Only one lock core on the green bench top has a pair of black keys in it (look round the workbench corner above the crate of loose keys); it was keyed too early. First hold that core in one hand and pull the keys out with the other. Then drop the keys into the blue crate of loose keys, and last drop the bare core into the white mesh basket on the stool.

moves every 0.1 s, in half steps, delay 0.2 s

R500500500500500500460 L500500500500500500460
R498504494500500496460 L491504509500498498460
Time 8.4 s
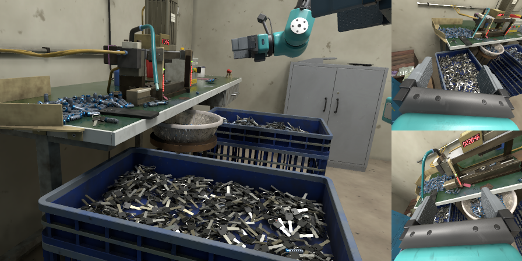C515 R531492507403517515519524595094 L540482348425521563565505576094

R497510484499500488460 L475512520498496496460
R496518474499500480460 L460520531495494492460
R496524464494500474460 L449526541495494488461
R495528458492498472461 L443528548495492488500
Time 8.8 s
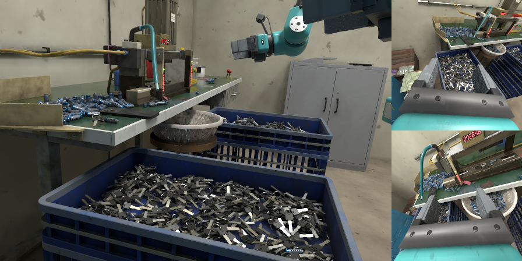C515 R530494505404523515520523595072 L536484351424523561564504577068

R499528456490498473500 L443528550493492488500
R501530452486496473500 L443530550493492488500
R501530452484496475500 L443530550495492488500
R501530454482496475500 L443530550495492486500
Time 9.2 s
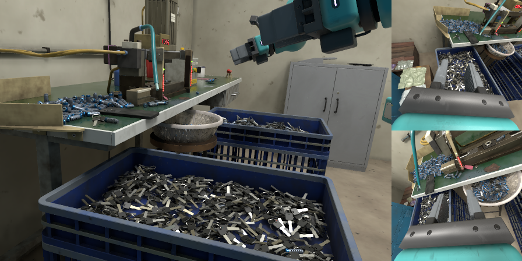C515 R530500495410543512524524594036 L524490361424532556560502580034

R501528454482496475500 L445528550493492486500
R501530452482496477500 L445528550493490488500
R501530452480496477500 L443530552493490488500
R501530454480496477500 L445530550495492488500
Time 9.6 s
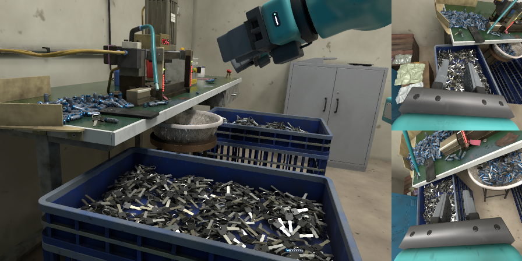C515 R530507485420559503527531591028 L511497372424542550555500584034

R503528454480494477500 L445528550495492488500
R503528454480494477500 L445528550493490488500
R503530454480496477500 L443528554493490488500
R503530452479496479500 L443528552493490488500
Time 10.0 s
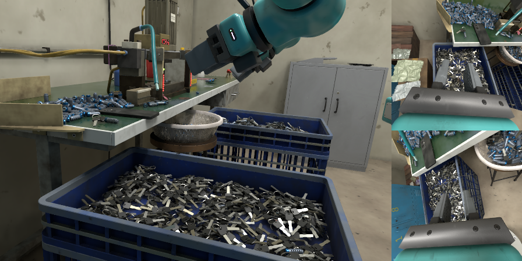C515 R531514474433573490530540586028 L498504385426552542548499587034

R505528452479494479500 L445530550493490486500
R505528454479494479500 L445528550495492488500
R503528454479494479500 L445528550495492488500
R503530452477494481500 L443528550493490488500
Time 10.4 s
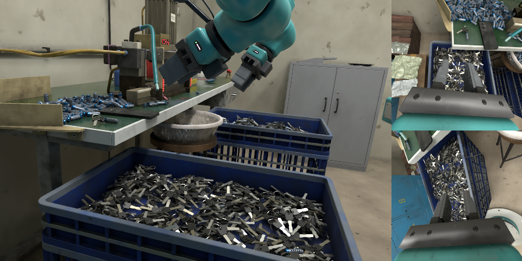C515 R532520465444580478534547582028 L487510395428560535543499590034

R505528452477494481500 L445526552493490488500
R505528452477494481500 L445528552495492488500
R505526452477494483500 L443528550495492488500
R505526454477494485500 L447528548495492488500
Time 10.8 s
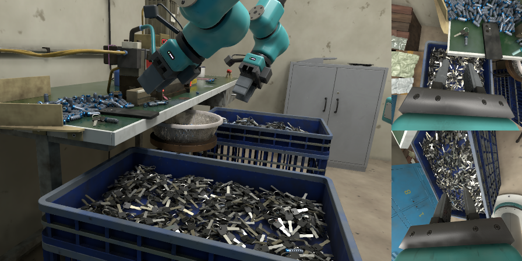C515 R533526454457582462539554574028 L475516406432568527536500593034

R505524460477496485500 L453524549495492490500
R504520464481496487500 L461522541497492492500
R502516472483498491500 L470516536497494492500
R501508482490498495500 L481510521
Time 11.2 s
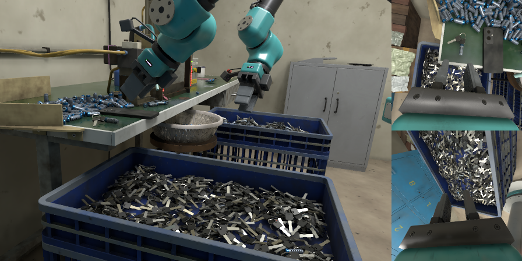C515 R534532444468579447543561566028 L464522417437574521531500595034

R500504494
hold
hold
L498502500
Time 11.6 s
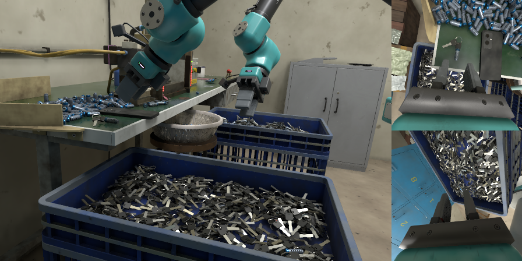C515 R534534441472577442544564563028 L461524421438576519529500596034

L492510503500500498500
L486520505498500496500
L480528507498500496500
L475534510498500496500
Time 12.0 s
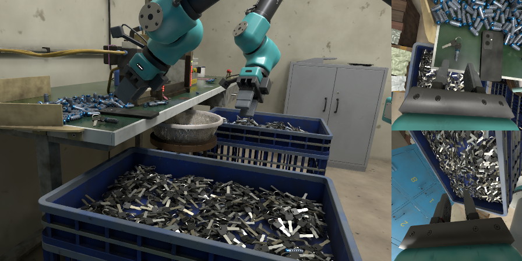C515 R534534441472577443544564563028 L460526421439577519529500596034

L475538510500500494500
L477538512500500496500
L477534510
L480530507
